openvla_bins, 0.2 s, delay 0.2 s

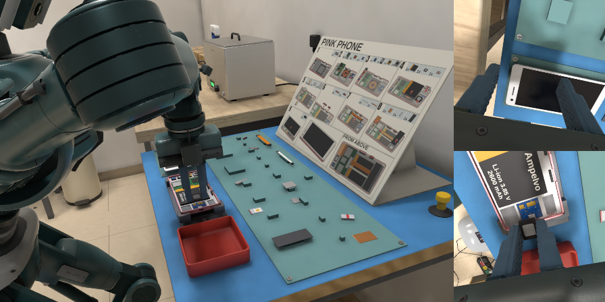R -58 78 643, 10 91 40, 97 -18 17, 17. L -115 -76 949, 9 91 41, 31 36 -88, 66. Base. Camera 376, -9 -91 -40

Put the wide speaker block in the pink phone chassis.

125 129 129 128 127 128 28 128 128 128 128 128 128 153 128 128 128
